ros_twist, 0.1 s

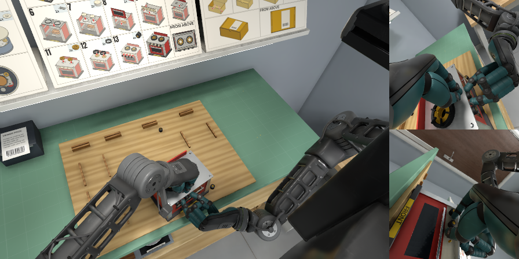R 326 29 106, 98 21 3, -21 96 20, 11, tips 15 29 124, 15 66 126, 6 44 74, -10 40 66. L 350 32 141, 1 -5 -100, -11 99 -5, 0, tips 15 -41 123, 23 -48 125, 6 -49 124, -10 -42 58. Base. Camera 113 222 798, 47 -39 -79, -55 -83 9

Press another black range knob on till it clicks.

right_twist: {linear: {x: -0.038, y: -0.002, z: -0.002}, angular: {x: 0.00, y: 0.00, z: 0.00}}
right_gripper: {position: 0.012}
right_thumb: {thumb_x: 0.000, thumb_y: 0.000, thumb_z: 0.000}
right_index: {index_x: 0.000, index_y: 0.000, index_z: 0.000}
right_middle: {middle_x: 0.000, middle_y: 0.000, middle_z: 0.000}
right_ring: {ring_x: 0.000, ring_y: 0.000, ring_z: 0.000}
left_twist: {linear: {x: 0.000, y: 0.000, z: 0.000}, angular: {x: 0.00, y: 0.00, z: 0.00}}
left_gripper: {position: 0.000}
left_thumb: {thumb_x: 0.000, thumb_y: 0.000, thumb_z: 0.000}
left_index: {index_x: 0.000, index_y: 0.000, index_z: 0.000}
left_middle: {middle_x: 0.000, middle_y: 0.000, middle_z: 0.000}
left_ring: {ring_x: 0.000, ring_y: 0.000, ring_z: 0.000}
cmd_vel: {linear: {x: 0.000, y: 0.000}, angular: {z: 0.00}}
